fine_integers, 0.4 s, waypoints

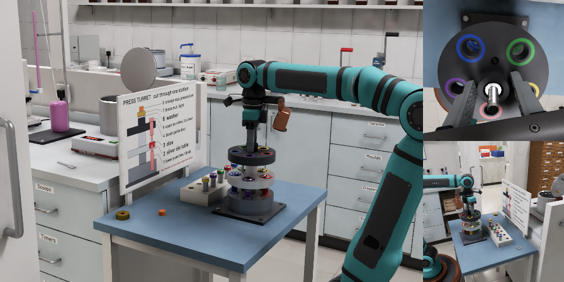R 433 -16 1017, 0 0 -100, 50 -86 0, 47. Camera -548 1196 1442, 67 -70 -26, -72 -69 1
43338,-1645,101728,30295,8180,2,4667

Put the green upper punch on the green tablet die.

44779,-2007,107970,29857,9652,-2,4667
